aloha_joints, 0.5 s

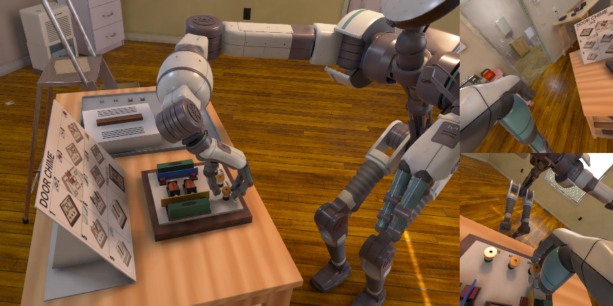R joints 127 41 -98 93 129 -87 -97, 669 -129 66, 0 1 -100, -83 56 0, 26, tips 21 35 153, 33 81 154, 8 81 154. L joints 129 70 -66 129 76 -94 61, 618 292 293, 0 0 -100, -100 -9 0, 119, tips 22 14 152, 30 -130 154, 6 -130 154. Torso joints 315. Base. Camera 1180 470 732, -54 -62 -57, -78 63 5
[2.244, 1.227, -1.143, 2.256, 1.322, -1.639, 1.057, 1.00, 0.022, 0.014, 0.152, 0.030, -0.130, 0.154, 0.006, -0.130, 0.154, 2.222, 0.721, -1.707, 1.630, 2.246, -1.525, -1.699, 0.22, 0.021, 0.035, 0.153, 0.033, 0.081, 0.154, 0.008, 0.081, 0.154, 0.315, 0.000, 0.000, 0.000]

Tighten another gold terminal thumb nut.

[2.242, 1.228, -1.144, 2.257, 1.321, -1.637, 1.058, 1.00, 0.022, 0.014, 0.152, 0.030, -0.130, 0.154, 0.006, -0.130, 0.154, 2.229, 0.716, -1.720, 1.627, 2.247, -1.526, -1.702, 0.22, 0.022, 0.035, 0.153, 0.033, 0.080, 0.154, 0.009, 0.080, 0.154, 0.316, 0.000, 0.000, 0.000]
